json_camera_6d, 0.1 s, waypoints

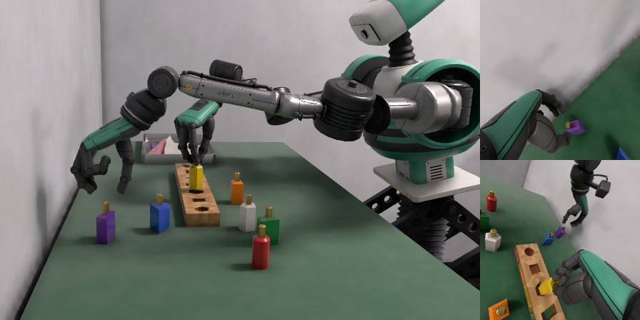R -100 -5 1070, -6 97 22, -64 13 -76, 4, tips 14 36 124, 23 54 126, 6 55 126, -10 43 56, -22 42 51. L -245 47 847, -5 97 23, 100 5 3, 38, tips 15 -20 124, 24 -73 125, 6 -74 125, -10 -40 66, -21 -39 60. Base. Camera 370, 5 -97 -24
{"right": {"position": [-0.100, -0.005, 1.070], "rotation": [0.765, 0.184, -0.617, -0.641, 0.134, -0.756], "gripper": 0.004, "thumb": [0.014, 0.036, 0.124], "index": [0.023, 0.054, 0.126], "middle": [0.006, 0.055, 0.126], "ring": [-0.010, 0.043, 0.056], "little": [-0.022, 0.042, 0.051]}, "left": {"position": [-0.245, 0.047, 0.847], "rotation": [-0.021, -0.234, 0.972, 0.998, 0.046, 0.033], "gripper": 0.038, "thumb": [0.015, -0.020, 0.124], "index": [0.024, -0.073, 0.125], "middle": [0.006, -0.074, 0.125], "ring": [-0.010, -0.040, 0.066], "little": [-0.021, -0.039, 0.060]}, "base": [0.000, 0.000, 0.000]}

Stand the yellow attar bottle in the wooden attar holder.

{"right": {"position": [-0.100, -0.004, 1.069], "rotation": [0.765, 0.184, -0.618, -0.642, 0.133, -0.755], "gripper": 0.000, "thumb": [0.014, 0.044, 0.122], "index": [0.023, 0.051, 0.124], "middle": [0.006, 0.050, 0.123], "ring": [-0.010, 0.043, 0.056], "little": [-0.021, 0.041, 0.052]}, "left": {"position": [-0.246, 0.050, 0.847], "rotation": [-0.018, -0.228, 0.973, 0.998, 0.053, 0.031], "gripper": 0.038, "thumb": [0.015, -0.020, 0.124], "index": [0.024, -0.073, 0.125], "middle": [0.006, -0.073, 0.125], "ring": [-0.010, -0.040, 0.067], "little": [-0.022, -0.039, 0.060]}, "base": [0.000, 0.000, 0.000]}
